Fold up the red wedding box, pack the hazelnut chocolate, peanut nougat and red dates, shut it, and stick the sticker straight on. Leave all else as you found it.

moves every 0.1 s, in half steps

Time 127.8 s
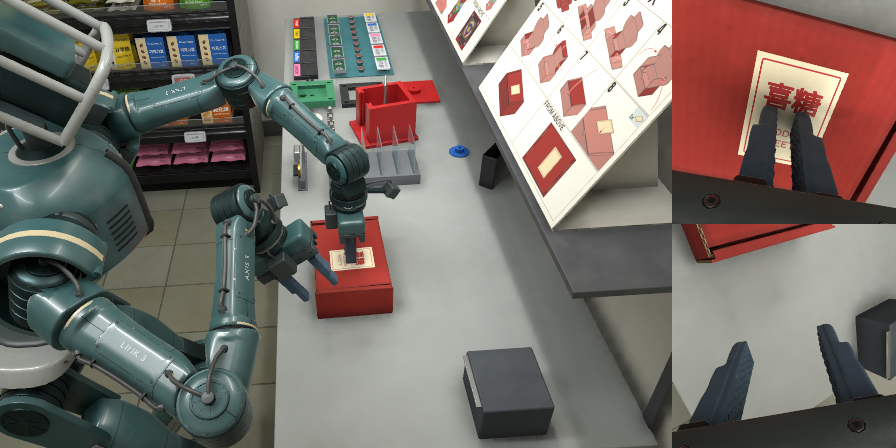C539 R488687438555584503583445507050e456665364 L500705476500600500508500400012e449635531

R503492479 L490486499
R499500496 L477484498
L465496497
L469510497
L486518497
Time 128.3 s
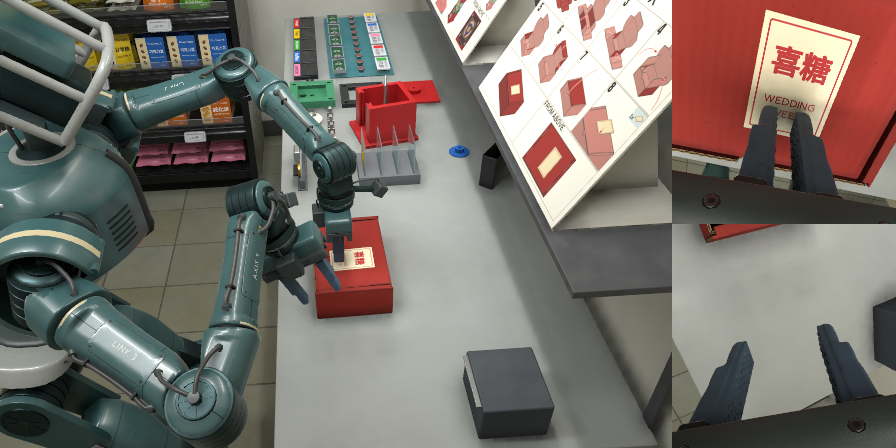C539 R488685433543590503590457506050e455662362 L494704476500600500508500400012e448632535

L499514498
L500508500
hold
hold
L499462503
L496420512500500500538e484456513
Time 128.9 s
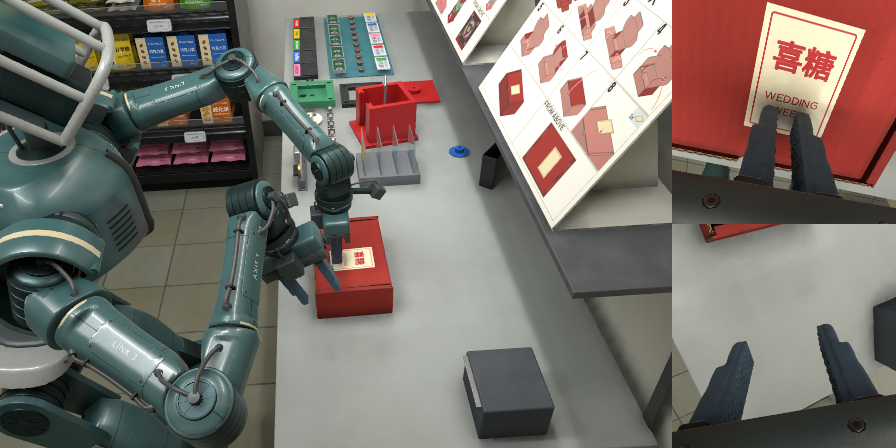C539 R488685433543590503590457506050e455662362 L493703476500600500508500400012e448632535

L482412548e471446546
L465428585e458456581
L459448609e445466599
L455460616
L453466617
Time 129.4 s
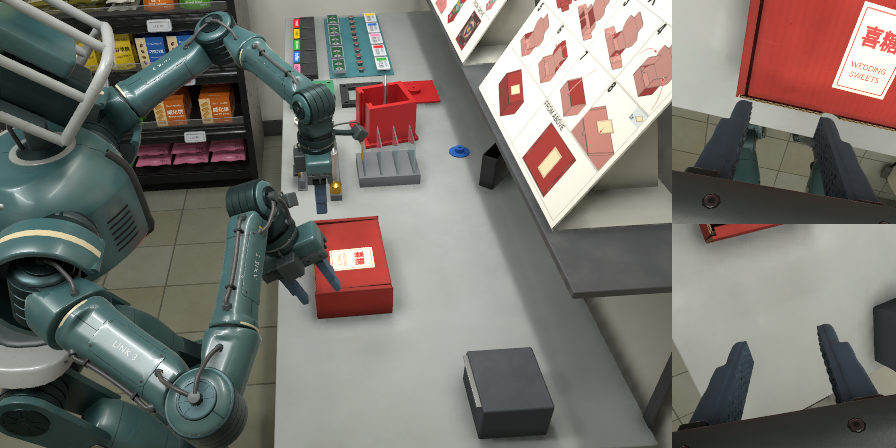C539 R488685433543590503590457506050e455662362 L486686495501600500508500400048e436621556

L455468616
L461472600e436496569
L470478578
L483488543
L494498513
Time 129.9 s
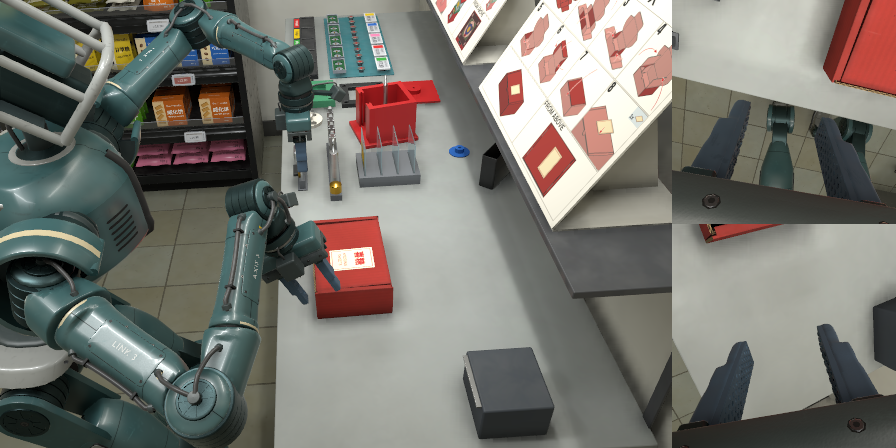C539 R488685433543590503590457506050e455662362 L476678522501600500508500400050e421621574

hold
hold
hold
hold
hold
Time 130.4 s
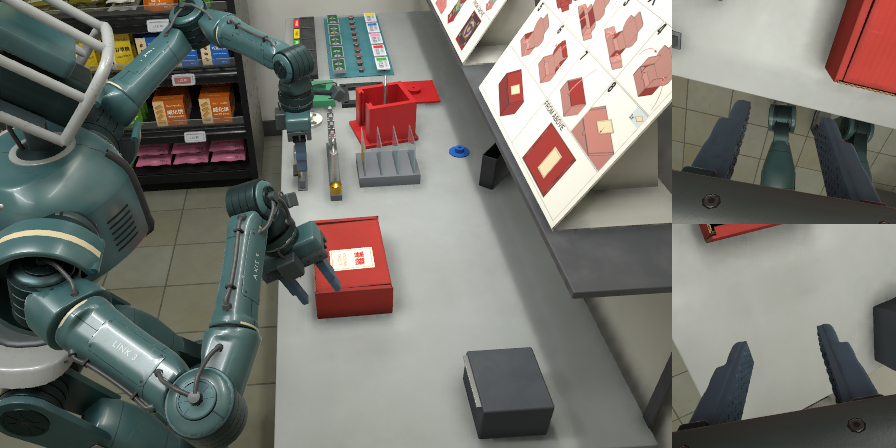C539 R488685433543590503590457506050e455662362 L476678522500600500508500400050e421621574

hold
hold
hold
hold
hold
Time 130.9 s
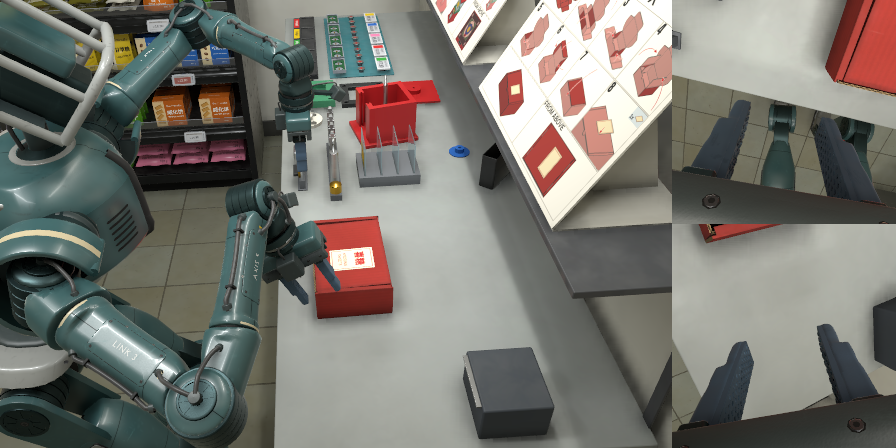C539 R488685433543590503590457506050e455662362 L476678522500600500508500400050e421621574

done
